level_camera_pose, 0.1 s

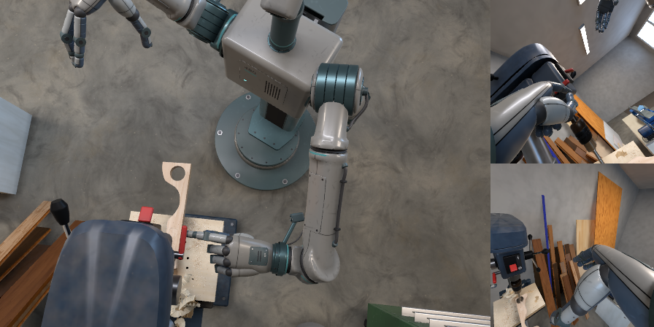R -213 632 299, 8 80 -59, -88 -22 -41, 93, tips 15 -10 122, 21 103 119, 4 105 123, -13 105 119, -28 101 98. L -73 866 -9, -81 58 9, 57 82 -6, 0, tips 32 -78 95, 29 -110 116, 5 -29 74, -8 -26 69, -19 -28 65. Camera 1088, 0 98 18, 100 0 0
R447658325508580441412478459093t500500500i500500500m500500500r500500500l500500500 L482717248419558509557582494000t500500500i500500500m500500500r500500500l500500500

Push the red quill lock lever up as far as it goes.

L480714248l501500501
